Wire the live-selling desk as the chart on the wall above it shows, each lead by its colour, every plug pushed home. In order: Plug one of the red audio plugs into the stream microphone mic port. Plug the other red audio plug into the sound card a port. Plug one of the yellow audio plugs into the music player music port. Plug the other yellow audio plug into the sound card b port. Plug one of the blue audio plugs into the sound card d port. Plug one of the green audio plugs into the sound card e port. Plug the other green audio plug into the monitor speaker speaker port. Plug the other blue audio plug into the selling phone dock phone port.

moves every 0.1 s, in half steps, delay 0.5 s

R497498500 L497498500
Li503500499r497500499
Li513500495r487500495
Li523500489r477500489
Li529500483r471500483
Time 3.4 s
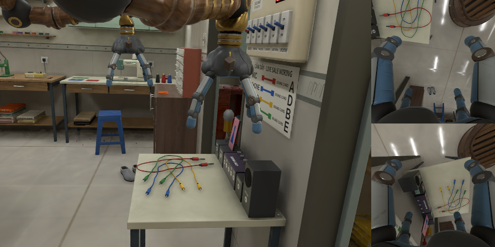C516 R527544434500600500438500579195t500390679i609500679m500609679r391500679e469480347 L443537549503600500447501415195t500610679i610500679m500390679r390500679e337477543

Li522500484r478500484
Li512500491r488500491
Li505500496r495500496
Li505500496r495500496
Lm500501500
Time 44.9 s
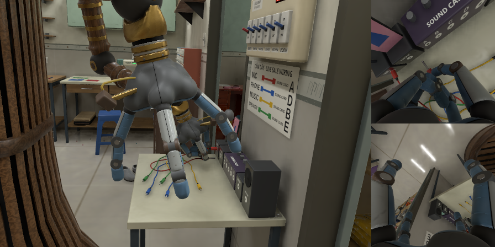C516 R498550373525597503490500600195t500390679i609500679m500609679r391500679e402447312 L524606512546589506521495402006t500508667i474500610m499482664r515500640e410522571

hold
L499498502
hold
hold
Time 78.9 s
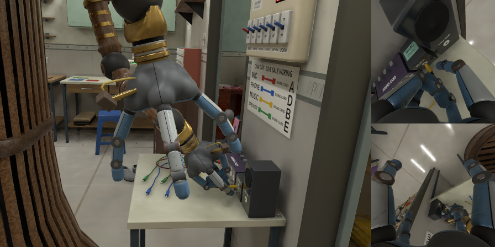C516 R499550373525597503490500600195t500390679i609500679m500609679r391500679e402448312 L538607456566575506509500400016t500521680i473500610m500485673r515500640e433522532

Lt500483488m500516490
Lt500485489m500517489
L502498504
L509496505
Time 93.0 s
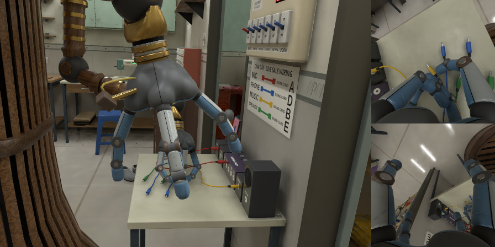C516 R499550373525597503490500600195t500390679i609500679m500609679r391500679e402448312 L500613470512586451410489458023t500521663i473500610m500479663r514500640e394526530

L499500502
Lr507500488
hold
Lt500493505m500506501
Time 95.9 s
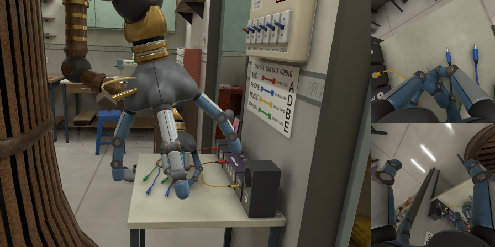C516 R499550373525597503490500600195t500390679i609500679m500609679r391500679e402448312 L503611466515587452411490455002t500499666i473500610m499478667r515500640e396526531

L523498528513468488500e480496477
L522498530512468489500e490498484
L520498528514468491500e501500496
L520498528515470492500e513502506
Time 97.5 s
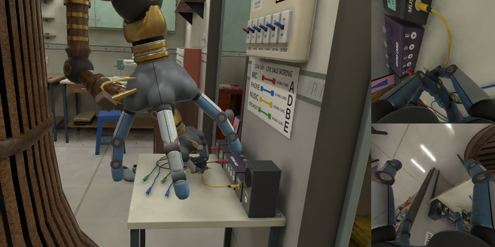C516 R499550373525597503490500600195t500390679i609500679m500609679r391500679e402448312 L521606487551582525484537409002t500498666i473500610m499477667r515500640e399527528

L525502511505488504500
L517502504
L509502502
hold
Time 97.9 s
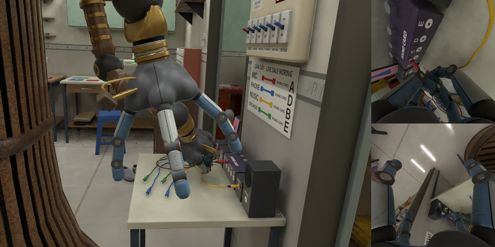C516 R499550373525597503490500600195t500390679i609500679m500609679r391500679e402448312 L527606494543577546505549413002t500498666i473500610m499477668r515500640e425524535

hold
hold
L506502500499500502500
L514504499
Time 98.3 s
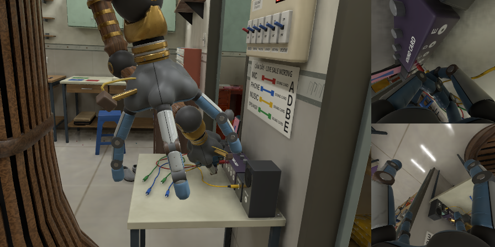C516 R499550373525597503490500600195t500390679i609500679m500609679r391500679e402448312 L532607496538576552511552415001t500498666i473500610m499477667r515500640e440520534

L516502500499500502500
L513498503
L510498504
L506498502
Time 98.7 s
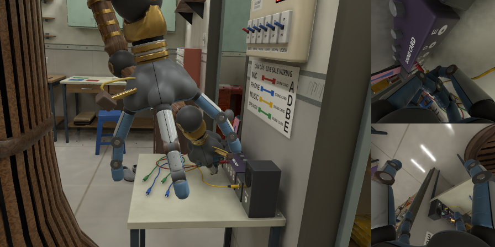C516 R498550373525597503490500600195t500390679i609500679m500609679r391500679e402448312 L532607496538577552511552415002t500498666i473500610m499477667r515500640e440520534

L502498501
hold
L500498503
hold
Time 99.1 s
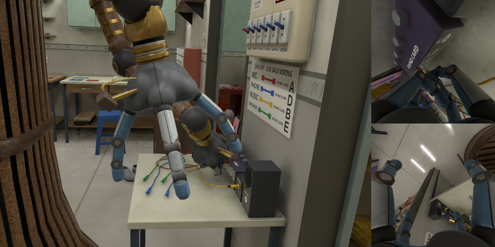C516 R499550373525597503490500600195t500390679i609500679m500609679r391500679e402448312 L536608496537577551510552415002t500498666i473500610m499477667r515500640e443519533

hold
hold
L502498501
L505498504
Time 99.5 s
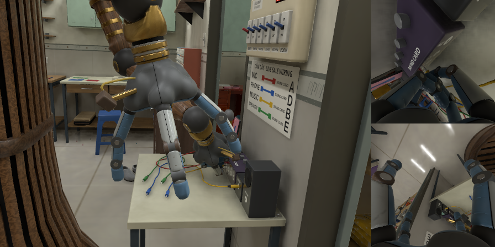C516 R499550373525597503490500600195t500390679i609500679m500609679r391500679e402448312 L537608496537577551510551415001t500497666i473500610m500477668r515500640e444518533

L506498505
L505498507
L503496505
L503496503
L503496500
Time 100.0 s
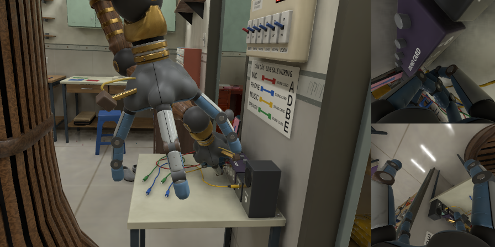C516 R499550373525597503490500600195t500390679i609500679m500609679r391500679e402448312 L537608496537577551510551415002t500498666i473500610m499477667r515500640e445518533

L503496500
L503498500
L503502500
L503502503
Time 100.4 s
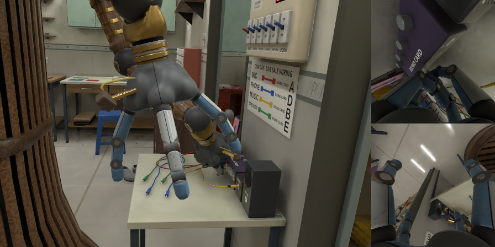C516 R498550373525597503490500600195t500390679i609500679m500609679r391500679e402448312 L538608496537577551510551415002t500498666i473500610m500477667r515500640e445518533

L503502505500502500500
L502498504
L499496504
hold
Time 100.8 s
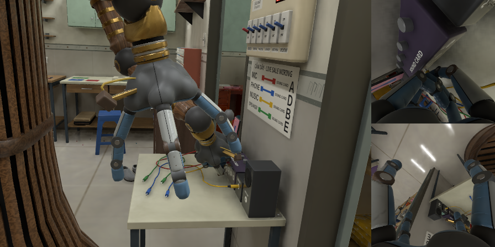C516 R498550373525597503490500600195t500390679i609500679m500609679r391500679e402448312 L538608496537577551510552415002t500497666i473500610m499476668r515500640e446517532

L499498502
hold
hold
Lt500501497m500499497
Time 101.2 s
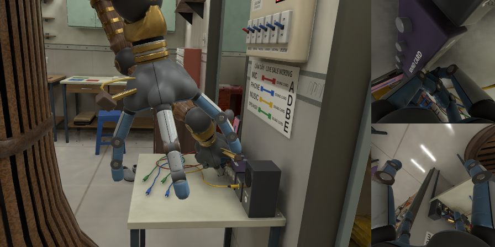C516 R499550373525597503490500600195t500390679i609500679m500609679r391500679e402448312 L539608496537577551510552415002t500498665i473500610m499476668r515500640e446518533

Lt500510504m500494499
Lt500510504m501488505
Lt500510503m501489506
Lt500511503m501500503
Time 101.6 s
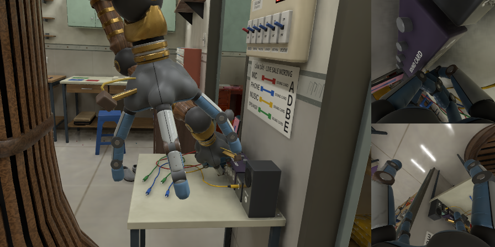C516 R499550373525597503490500600195t500390679i609500679m500609679r391500679e402448312 L539608496537577551510552415002t500498665i473500610m499476667r515500640e446518533

Lt500511502m500506501
Lt500511502m500506501
Lt500511501m500505501
Lt500511501m500502502
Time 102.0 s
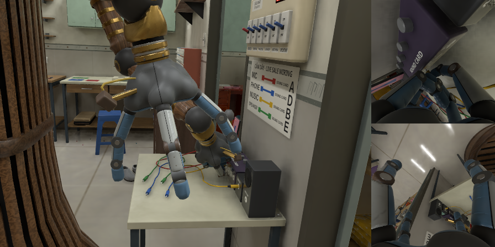C516 R499550373525597503490500600195t500390679i609500679m500609679r391500679e402448312 L539608496538577551510552415015t500506668i473500610m499471667r515500640e446518533

Lt500511501m500501503
Lt500507500m500499503
Lt500502498m500497503
Lm500496503
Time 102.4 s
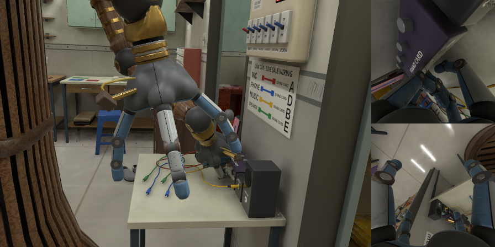C516 R499550373525597503490500600195t500390679i609500679m500609679r391500679e402448312 L539608496538577551510552415028t500519671i473500610m500471672r515500640e446518533

L497498503500502497500m500496503
L493498505501504493500t500500501
L488500505502508489500t500501501
L482500506502512483500t500502502m500499501
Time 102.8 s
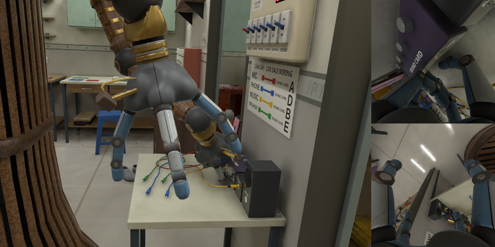C516 R499550373525597503490500600195t500390679i609500679m500609679r391500679e402448312 L539608496538577551510552415041t500533671i473500610m500472675r515500640e446518533

L479500506501514477500t500502502m499498502
L478500507503516476500t500502503m497496503
L481500507503514479500t500502503m496494503
L488500505502510486500t500503502m496493502
